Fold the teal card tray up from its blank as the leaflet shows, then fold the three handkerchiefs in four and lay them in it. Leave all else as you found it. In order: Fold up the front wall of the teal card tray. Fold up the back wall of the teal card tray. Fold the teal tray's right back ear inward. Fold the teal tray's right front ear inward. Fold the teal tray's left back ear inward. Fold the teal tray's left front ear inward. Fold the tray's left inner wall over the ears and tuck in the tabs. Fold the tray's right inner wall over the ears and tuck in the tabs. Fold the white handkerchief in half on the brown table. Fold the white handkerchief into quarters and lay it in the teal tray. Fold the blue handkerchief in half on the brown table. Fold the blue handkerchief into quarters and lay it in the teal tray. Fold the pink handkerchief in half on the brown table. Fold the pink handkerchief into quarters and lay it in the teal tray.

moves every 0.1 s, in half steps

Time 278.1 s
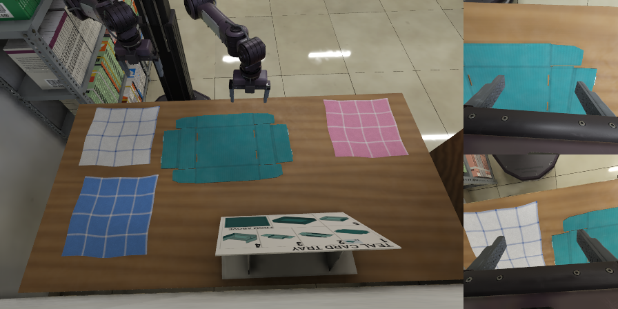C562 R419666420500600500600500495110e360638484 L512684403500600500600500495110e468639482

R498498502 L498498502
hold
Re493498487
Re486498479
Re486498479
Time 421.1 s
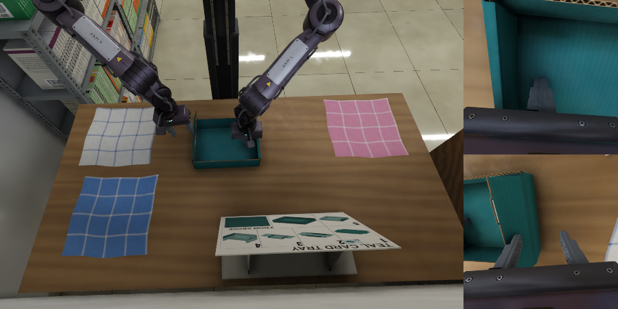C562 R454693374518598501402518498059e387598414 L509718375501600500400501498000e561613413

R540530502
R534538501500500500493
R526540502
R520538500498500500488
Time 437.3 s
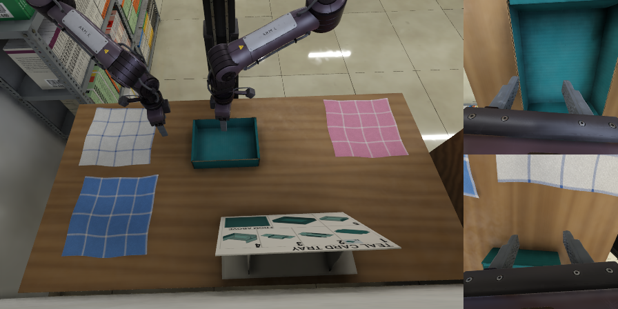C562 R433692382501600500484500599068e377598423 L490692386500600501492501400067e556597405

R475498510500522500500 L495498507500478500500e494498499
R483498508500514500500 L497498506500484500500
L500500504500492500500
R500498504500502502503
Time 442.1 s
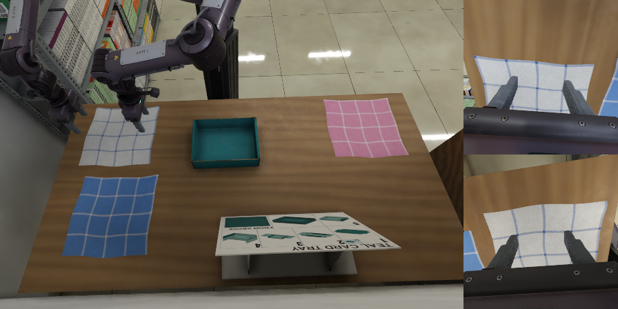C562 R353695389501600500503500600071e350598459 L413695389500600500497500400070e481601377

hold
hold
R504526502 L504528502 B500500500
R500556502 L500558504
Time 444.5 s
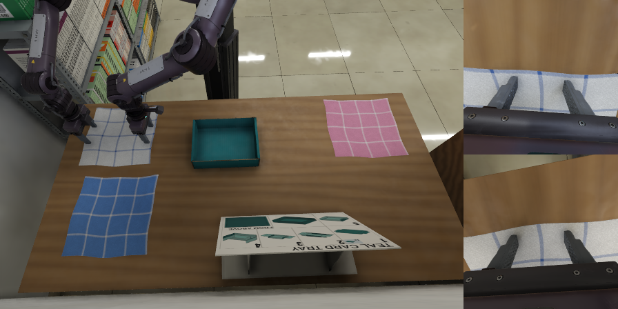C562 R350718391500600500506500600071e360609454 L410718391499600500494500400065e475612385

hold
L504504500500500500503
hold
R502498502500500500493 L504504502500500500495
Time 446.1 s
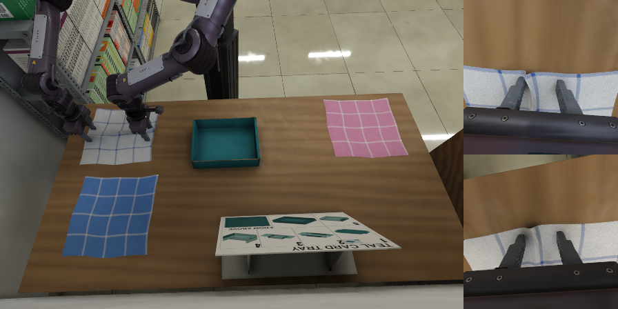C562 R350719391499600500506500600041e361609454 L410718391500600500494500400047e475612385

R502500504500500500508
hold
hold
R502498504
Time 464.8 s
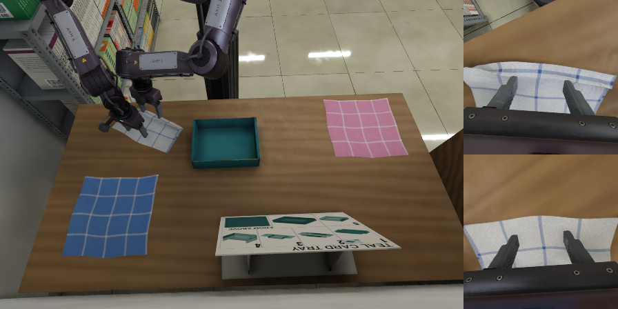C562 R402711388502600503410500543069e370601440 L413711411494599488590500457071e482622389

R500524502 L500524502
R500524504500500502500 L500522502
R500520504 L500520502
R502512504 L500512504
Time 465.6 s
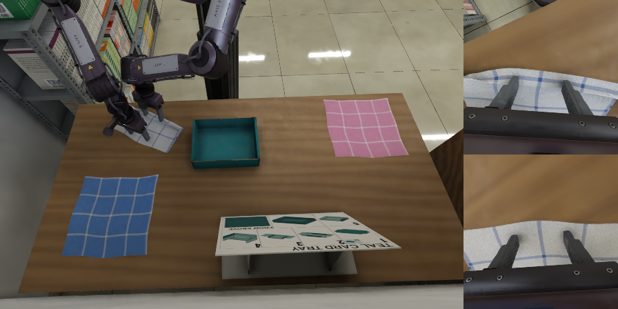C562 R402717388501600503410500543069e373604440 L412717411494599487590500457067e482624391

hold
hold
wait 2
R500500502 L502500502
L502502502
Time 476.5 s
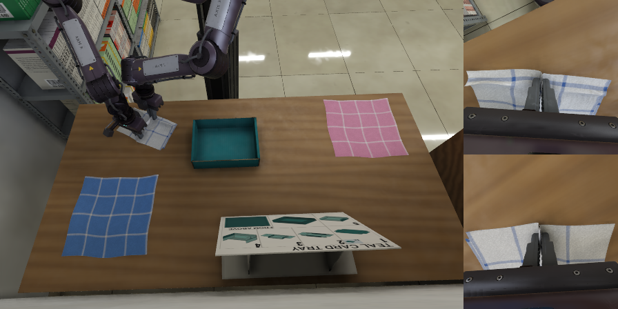C562 R402718388501600503410500543003e374605440 L412718411494599487590500457003e482625391

Le529544531
Le534548541
Le534544545
Le533540547
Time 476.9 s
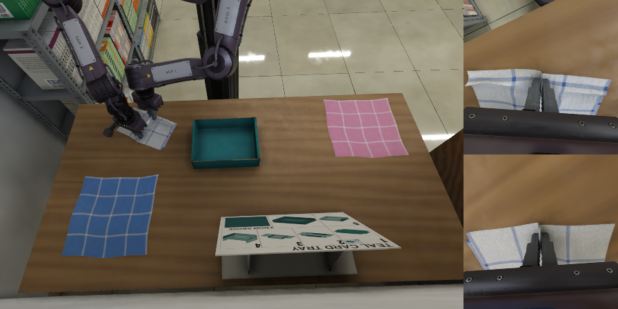C562 R402718388501600503410500543003e374605440 L412718411494599488590500457003e489634399

Le529538548
Le527534548
Le527530548
Le524526546
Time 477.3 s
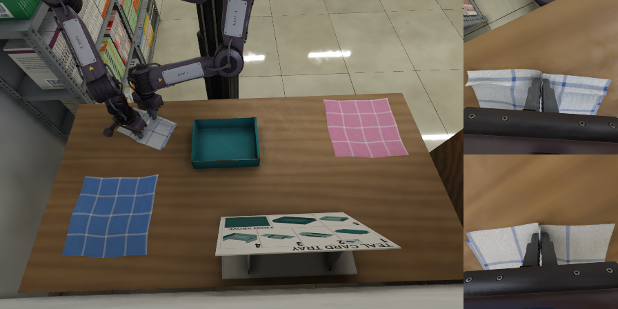C562 R402718388501600503410500543003e374605440 L412718411494599488590500457003e495642410

Le522520542
Le520516538
Le517514535
Le515512533
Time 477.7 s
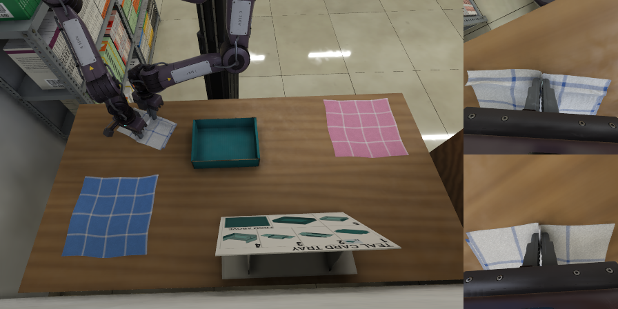C562 R402718388501600503410500543003e374605440 L412718411494599487590500457003e500646419

R500504502 Le513510531
Le511508529
Le509506527
Le506506526
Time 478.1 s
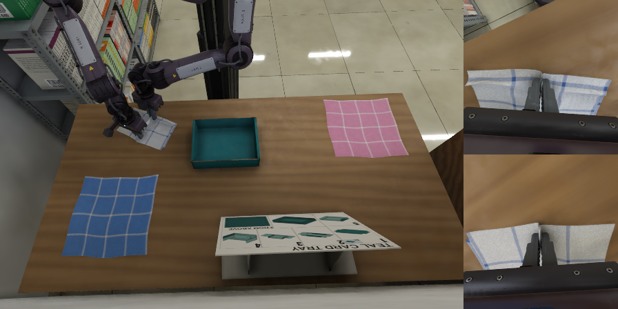C562 R401718388501600503410500543003e374605440 L412718411494599487590500457003e503648426

Le502506524
L504504502e500504522
R500490504 L504492502e501502514
R500472504 L504474502
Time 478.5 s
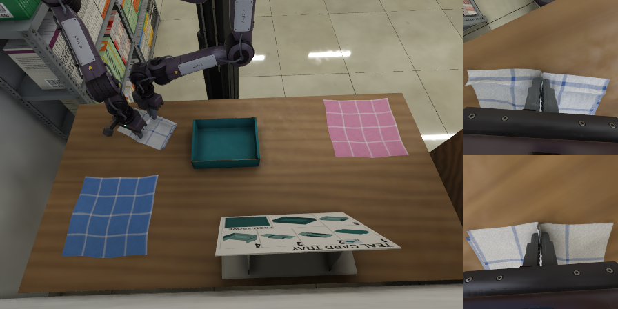C562 R401717388502600503410500543003e373605440 L412717411494599487590500457003e504649431

R500454500 L502456502
R502444502 L502446502
R502440502 L502442502
R502442502 L502442502
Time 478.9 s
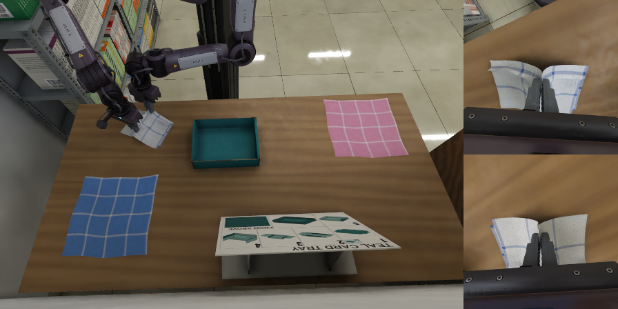C562 R401705388501600503410500543003e368598441 L413705411494599487590500457003e506649431

R500444502502500500500 L500444502
R500444502 L500446502
R502446502 L502448502
R504448502 L502448500
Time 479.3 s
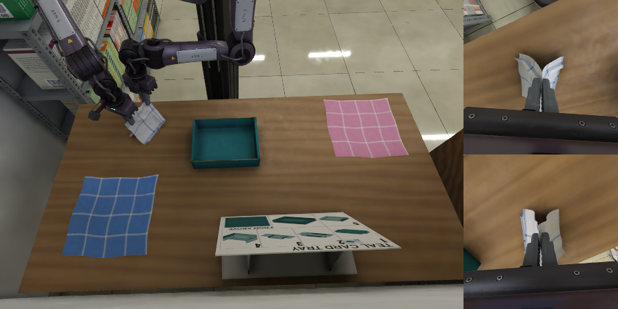C562 R402693388501600503410500543003e364592441 L413693411494599487590500457003e505649432

R508452497500502500500 L508450497
R513454493 L515454493500502500500
R521456488500504500500 L525458488500504500500
R527458485500506500500e518474480 L530458481500506500500
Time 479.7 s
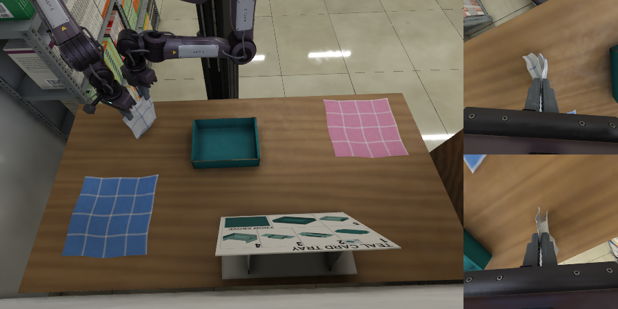C562 R404684386502600503410500544003e364588440 L415684409493599487590500456003e506649434

R531460483500506502500e526464475 L536460479500506498500
R534464481500506500500e531462471 L538464478500506498500
R536468479500506500500e534466475 L540468476500506500500
R534470479500506500500e538466472 L540472476500506500500
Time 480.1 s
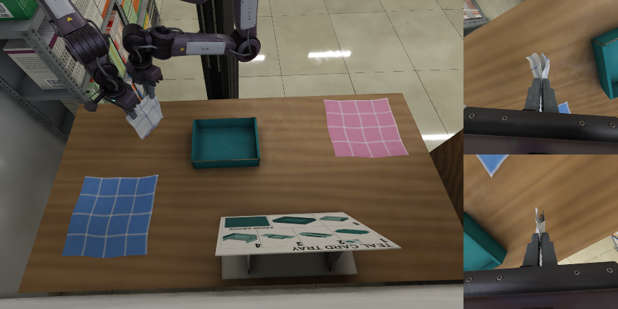C562 R412675381502600503413500549003e370580435 L425675402493599488587500451003e509649437

R534472479500508500500e538468478 L540474476498506500500
R532476481500508500500e536472477 L538478478498506500500
R531480483500506500500e534476481 L534482481500506498500
R527484485500504500500e533484485 L531484483500506498500
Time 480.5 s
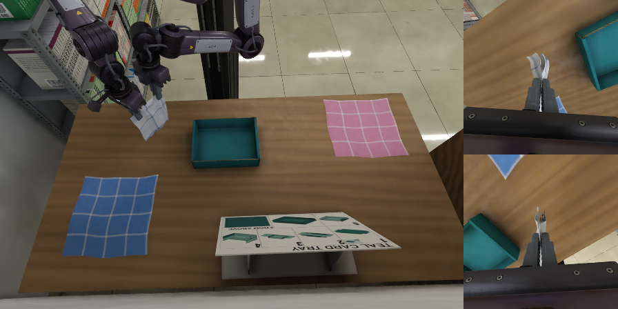C562 R419670376502600503416500554003e378573430 L433671397493599488585500447003e512649441

R519490490500504500500 L523490488500504500500
R511492493 L515492493500502500500
R508496497 L508496497
L502498500
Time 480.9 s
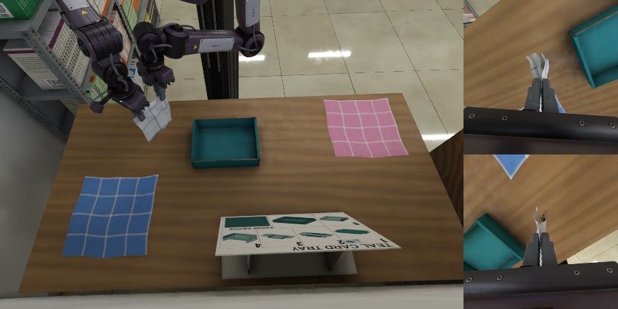C562 R422669374502600503416500555003e381572429 L436669395492599488584500445003e512650443

R500498502 L500498502500502500500
hold
hold
hold
hold
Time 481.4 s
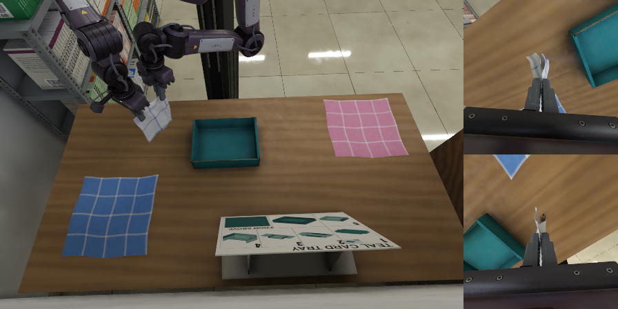C562 R422669374502600503416500555003e382572429 L436669395492599489583500445003e512650443

R498498504
L498500504
R498500504
R498500504
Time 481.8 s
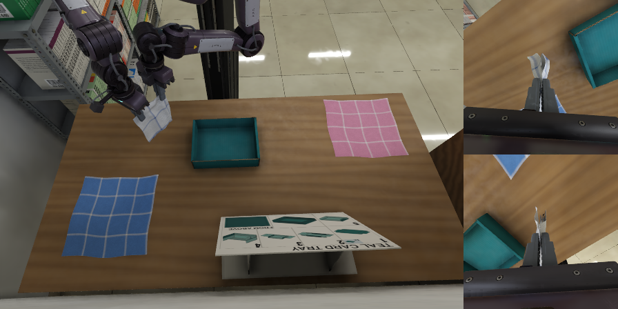C562 R421669374502600503416500555003e381572429 L435669395492599489583500445003e512650443

hold
hold
hold
hold
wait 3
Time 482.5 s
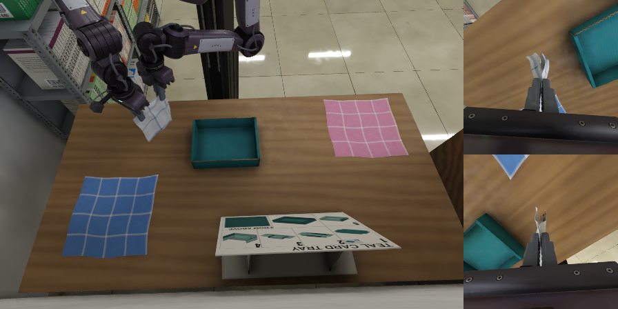C562 R421669375502600503416500555003e381572429 L435669395492599489583500445003e512650443

B500501504
B500503514
B500506527
B501509540
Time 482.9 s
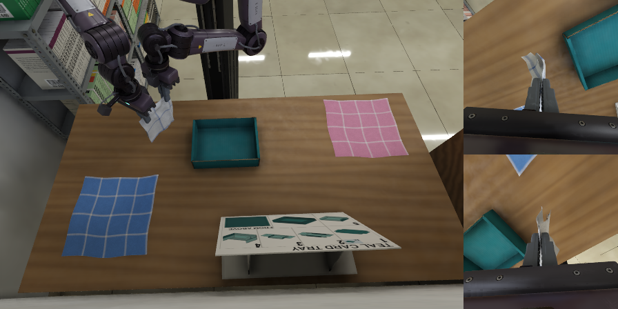C562 R429669371502600503413500550003e385572425 L441669393493599488586500450003e515650444

B501511551
B500513560
B500514567
B500515571
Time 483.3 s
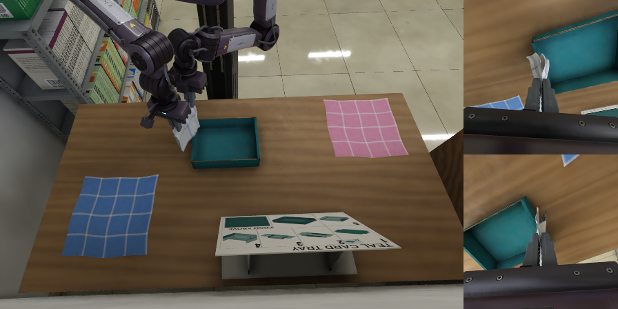C562 R453669364501600504406500535003e402572408 L462669387495599487593500464003e526650451

B500516573
B500516572
B501514568
B501513562
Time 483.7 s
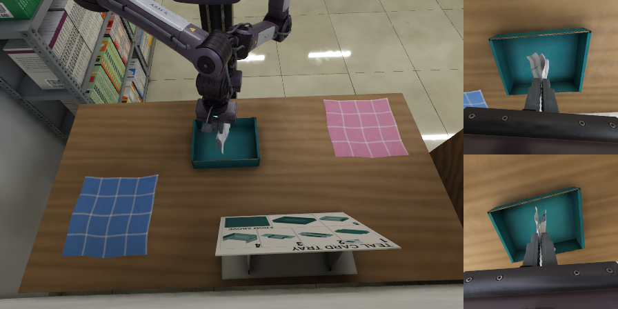C562 R490669360500600504401499511003e426572392 L493669385498599486599500488003e538650461

B500511554
B500509544
B500507532
B500504519
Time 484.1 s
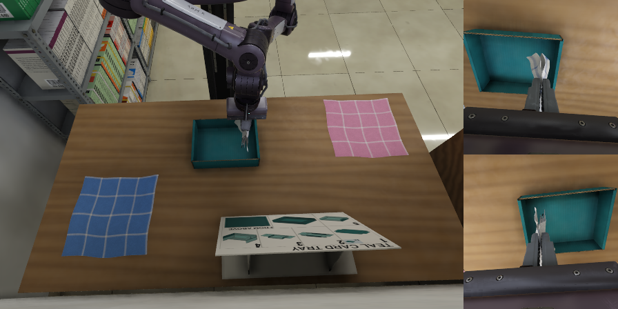C562 R508669362499600504400499499003e443572385 L508669387500599486600500500003e545650469

hold
hold
B500500500
hold
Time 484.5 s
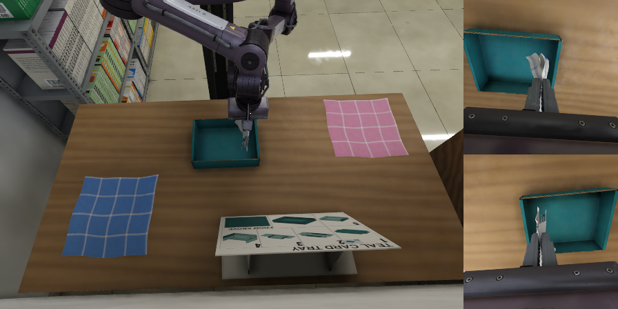C562 R508669362500600504400500498003e444572384 L508669387500599486600500501003e545650470

R502498504
hold
hold
hold
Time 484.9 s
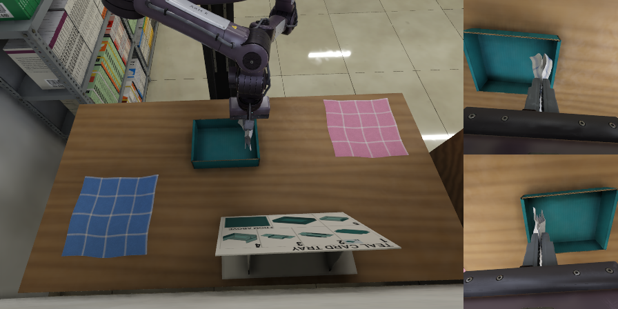C562 R509669362499600504400500498003e445572384 L509669387500599486600500501003e545650470

hold
hold
hold
hold
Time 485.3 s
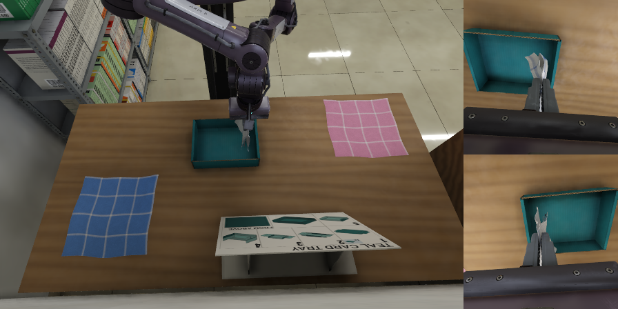C562 R509669362500600504400500498003e445572384 L508669387500599486600500501003e545650470

hold
hold
hold
hold
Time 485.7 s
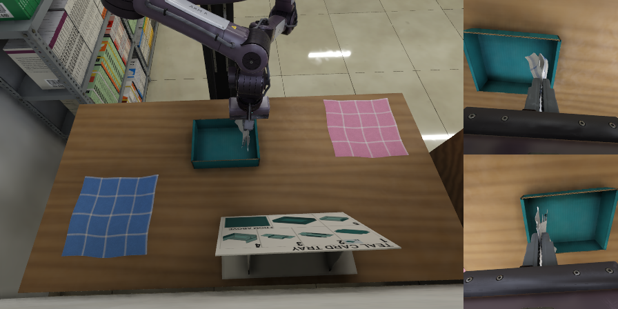C562 R509669362500600504400500498003e445572384 L508669387500599486600500501003e545650470

hold
hold
hold
hold
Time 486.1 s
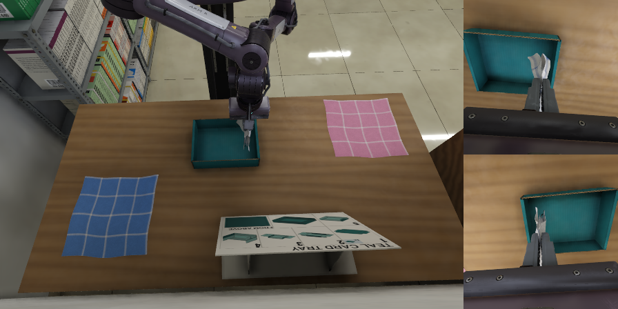C562 R509669362500600504400500498003e445572384 L509669387500599486600500501003e545650470

hold
hold
hold
hold
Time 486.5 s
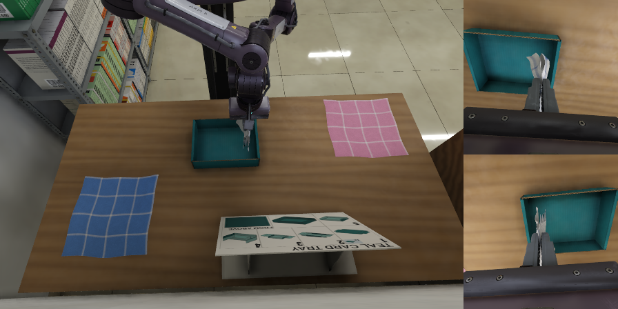C562 R509669362500600504400500498003e445572384 L508669387500599486600500501003e545650470

hold
hold
hold
hold
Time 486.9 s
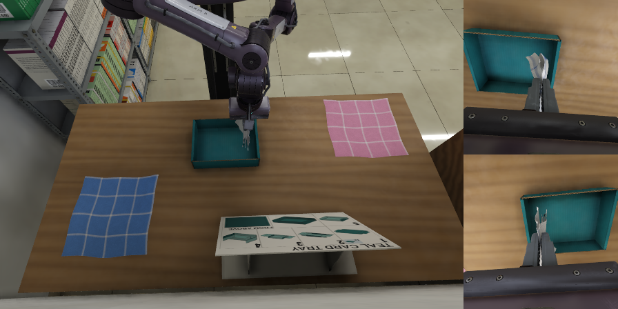C562 R509669362500600504400500498003e445572384 L508669387500599486600500501003e545650470

R498510502 L498510502
R498524500 L498524500
R498538498 L498538500
R498546498 L498546500500498500500
